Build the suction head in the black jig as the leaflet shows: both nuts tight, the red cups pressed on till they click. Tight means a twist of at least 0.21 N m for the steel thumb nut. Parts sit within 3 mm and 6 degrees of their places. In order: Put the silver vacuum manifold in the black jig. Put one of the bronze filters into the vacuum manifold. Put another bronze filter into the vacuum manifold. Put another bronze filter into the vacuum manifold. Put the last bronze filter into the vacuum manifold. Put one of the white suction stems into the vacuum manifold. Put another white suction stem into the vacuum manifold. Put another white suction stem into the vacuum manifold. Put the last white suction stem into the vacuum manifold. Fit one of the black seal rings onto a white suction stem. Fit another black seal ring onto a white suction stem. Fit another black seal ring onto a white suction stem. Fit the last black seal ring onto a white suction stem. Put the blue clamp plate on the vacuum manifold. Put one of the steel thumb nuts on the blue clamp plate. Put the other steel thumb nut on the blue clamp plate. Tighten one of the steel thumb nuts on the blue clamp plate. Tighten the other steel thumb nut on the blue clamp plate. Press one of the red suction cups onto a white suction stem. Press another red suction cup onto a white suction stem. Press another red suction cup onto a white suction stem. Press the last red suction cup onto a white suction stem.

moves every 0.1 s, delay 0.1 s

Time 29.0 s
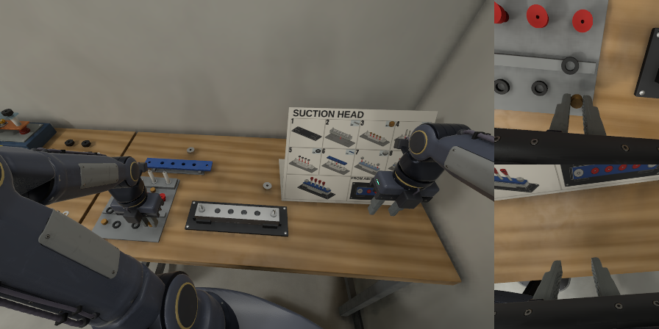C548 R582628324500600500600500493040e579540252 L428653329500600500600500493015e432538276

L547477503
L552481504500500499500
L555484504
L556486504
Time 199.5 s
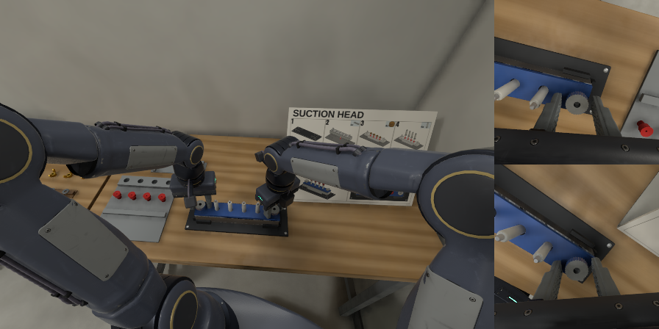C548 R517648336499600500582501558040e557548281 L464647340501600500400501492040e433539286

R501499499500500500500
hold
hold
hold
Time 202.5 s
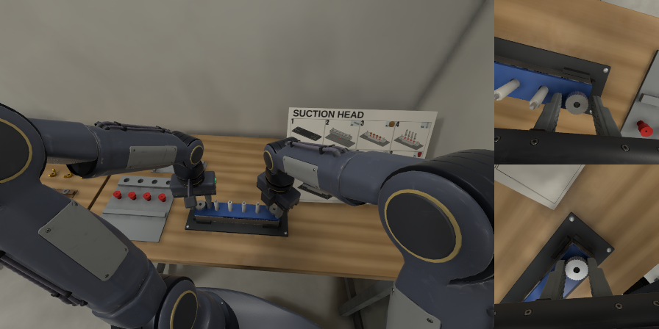C548 R517648336500600500565500424028e543545276 L464647340501600500400501492040e433539286

hold
R500499499500504500500
R500499499500508500500
R500499499500507500500
hold
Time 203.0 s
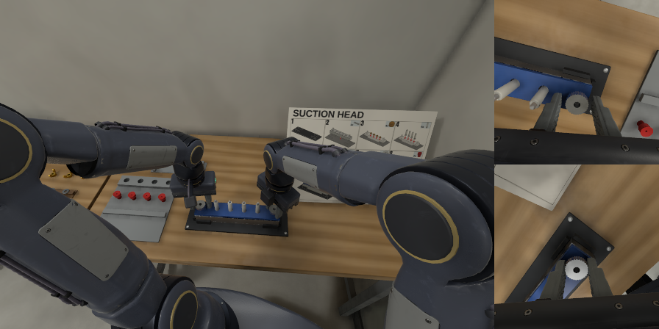C548 R517648336500600500561500421028e542545276 L464647340501600500400501492040e433539286

hold
R501499499500517500500
R501499499500532500500
R501499499500539500500
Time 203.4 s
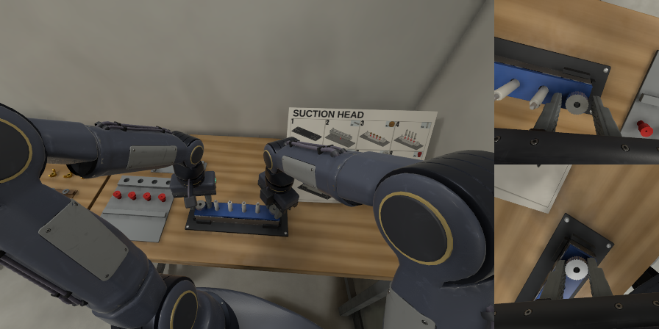C548 R517648336500600500548500413029e542545275 L464647340501600500400501492040e433539286

R500500499500538500511
R500500499500525500500
hold
R501500499500502500500
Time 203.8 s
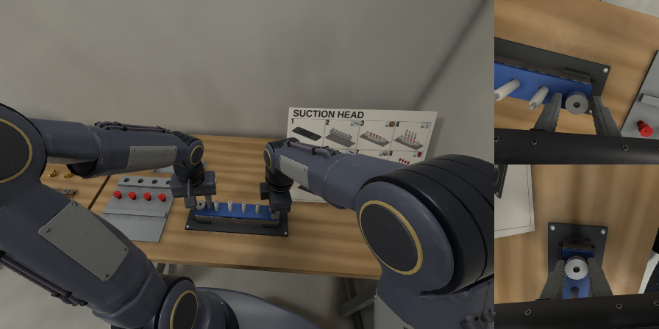C548 R517648336500600500508500400029e537545274 L464647340501600500400501492040e433539287

hold
hold
hold
hold
R500499498501487500500 L500499499500478500500
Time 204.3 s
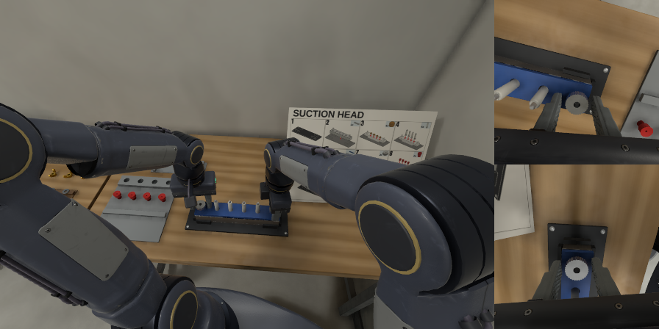C548 R517648336500600500507500400041e537545274 L464647340501600500400501492040e433539286

R500499499501474500500 L500499499500455500500
R501499499500468500500 L501499499499444500500
R501497499500469500500 L501499499499443500500
R501486499500479500500 L501500499499443500500
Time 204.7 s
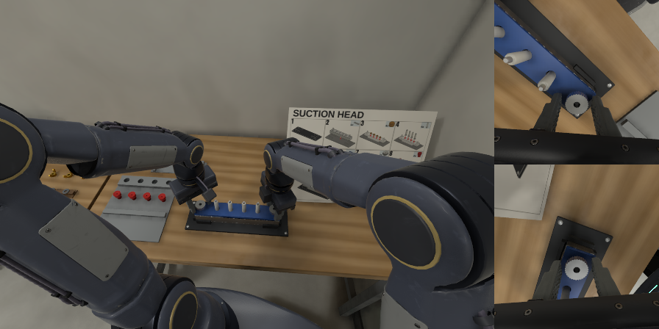C548 R517648336500600500536500407041e540545275 L464647340501600500417501444040e433539286

R503475498500490500539 L501499498500443500500
R511472497500493500500 L500499498499444500500
R521475495500489500500 L500499499499443500500
R533481493500484500500 L501500499499443500500
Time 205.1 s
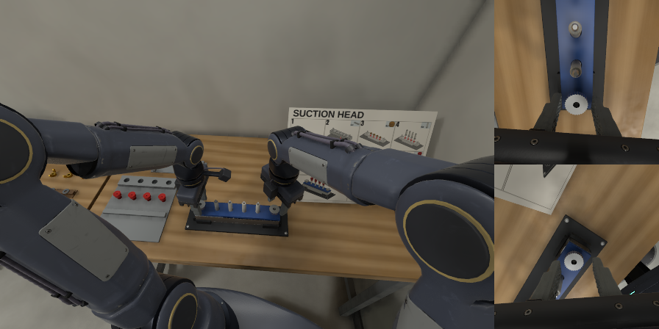C548 R520639335500600500557500418050e544543272 L464647340502600500493500400040e434539286

R541486492500482500500 L501497499500448500500
R545490491500482500500 L500485499500466501500
R546492491500482500500 L499472499500485502500
R547494491500481499500 L497471500500493501500
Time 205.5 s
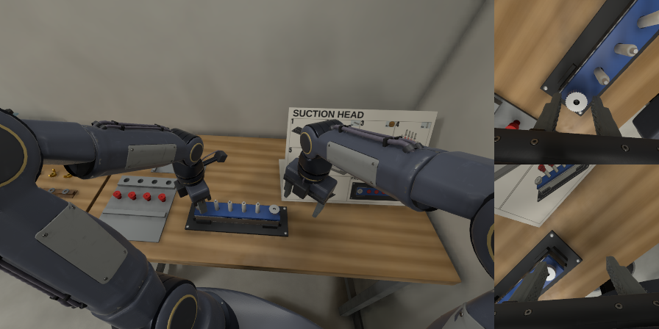C548 R537633332499600500576501435080e556540266 L464644340501600500551500414040e433539285

R546495491500482499500 L494481501500491500492
R546496491500482500500 L488491504500488500500
R546495491500481500500 L483497506500486500500
R547495491500481500500 L478503509500483500500
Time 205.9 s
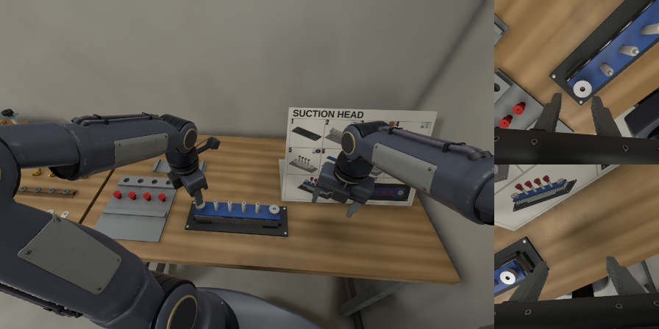C548 R556632329499600500590501457080e566539260 L460637341500600500563500422034e432539280

R545495491500482499500 L475508510500481500500
R544495491500482499500 L473511510500481501500
R540495492500483500500 L474512509500481501500
R534495494500486500500 L474514509500480500500
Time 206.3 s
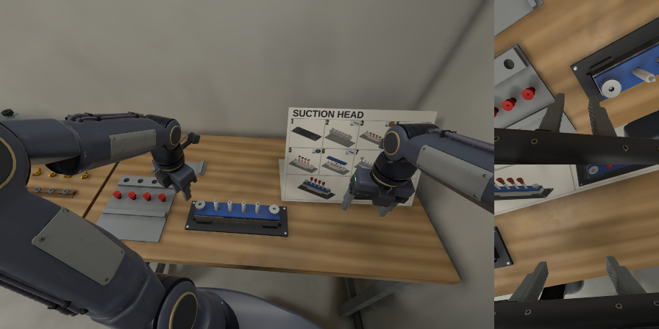C548 R574630326500600500598500483080e574539255 L450640345500600500581500441032e432539282

R523496495500491499500 L475514509501480500500
R512497497500495499500 L474514510501480500500
L474513509500480500500
L475512509500480500500
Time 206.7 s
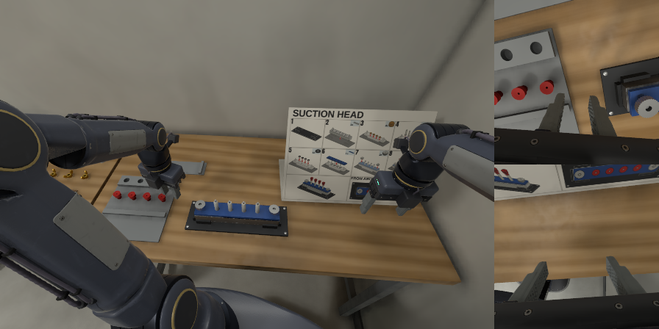C548 R582628324500600500600500494080e577539252 L439646350500600500594500466032e433540287

L476511509500482501500
L481508507500486501500
L486505504500490500500
L493501502501494500500
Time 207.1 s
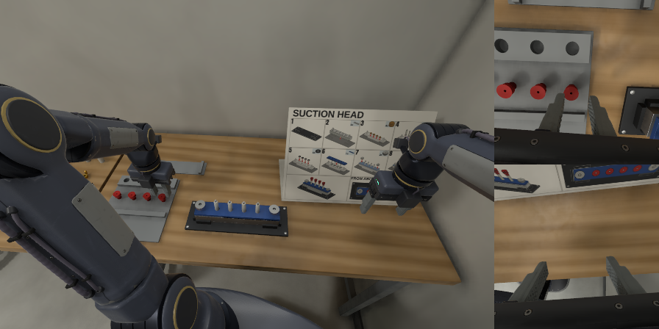C548 R582629324500600500600500494080e577539252 L430651353500600499599500489032e433541293

hold
L500499499
hold
L500501499
L500509499
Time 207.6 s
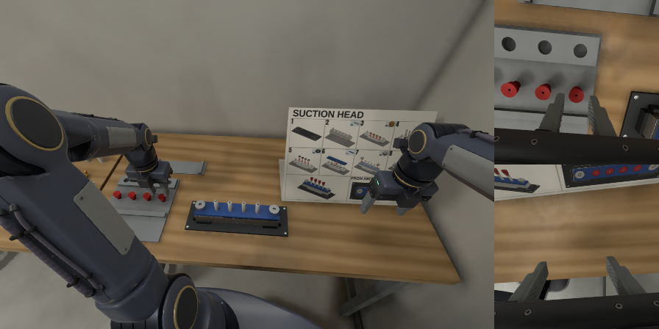C548 R582629324500600500600500494080e577539252 L429651354500600500600500493032e433541294

L500518499
L500520499
L500517499
L500509499
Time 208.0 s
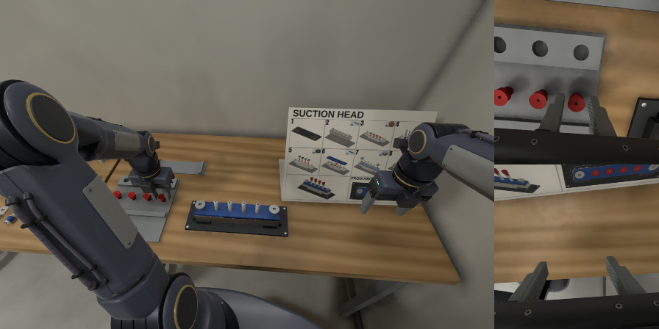C548 R582629324500600500600500494080e577539252 L429658354500600500600500493032e433543298

hold
hold
L500499499500500500468
hold
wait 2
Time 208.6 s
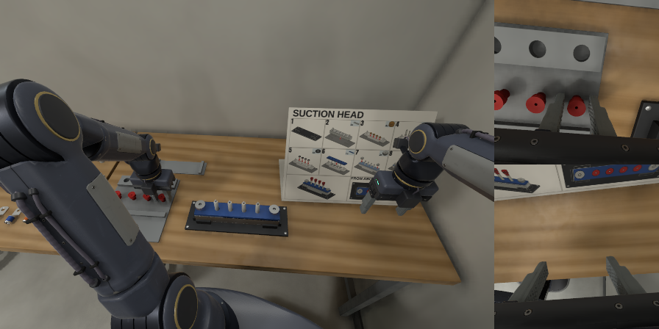C548 R582629324500600500600500494080e577539252 L429660354500600500600500493032e433544300

hold
hold
L501497499
L501485499
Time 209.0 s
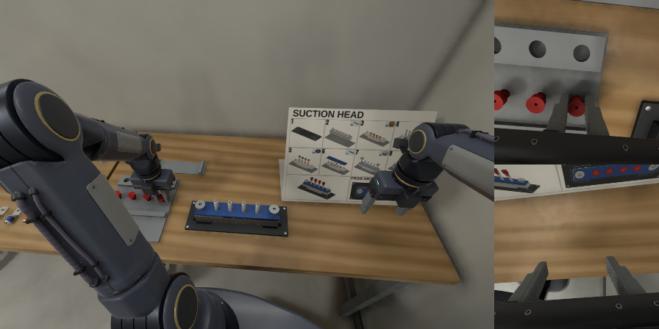C548 R582629324500600500600500494080e577539252 L429660354500600500600500493021e433544300

L504472498
L517466495
L532466492
L544469489
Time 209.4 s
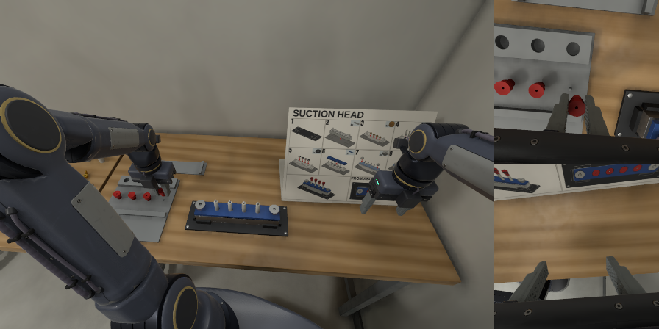C548 R582628324500600500600500494080e577539252 L433649353500600500600500493021e433541293

L550472488
L553475487
L552477487
L555478487
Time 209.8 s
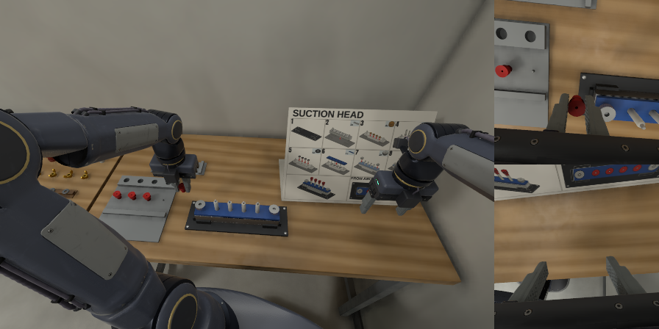C548 R582629324500600500600500494080e577539252 L454638348499600500600501493021e433539285

L554481487
L555483487
L556484487
L556485486
